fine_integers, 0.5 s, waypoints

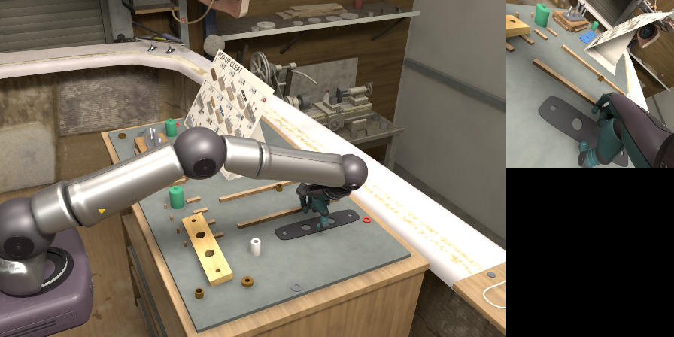R 710 27 33, 0 0 -100, 4 100 0, 38, tips 15 11 113, 15 83 114, 7 44 74, -10 40 66, -21 39 59. Base. Camera 150 -806 792, 36 77 -52, 91 -42 0
71000,2747,3289,-550,-31384,-14,3756,1468,1098,11316,1461,8301,11437,652,4406,7404,-975,4022,6595,-2149,3922,5949,0,0,0

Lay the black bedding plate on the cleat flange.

70972,2684,768,-555,-31400,-11,3765,1523,1127,11316,1456,8299,11441,654,4407,7414,-983,4010,6536,-2097,3928,5912,2,-1,0
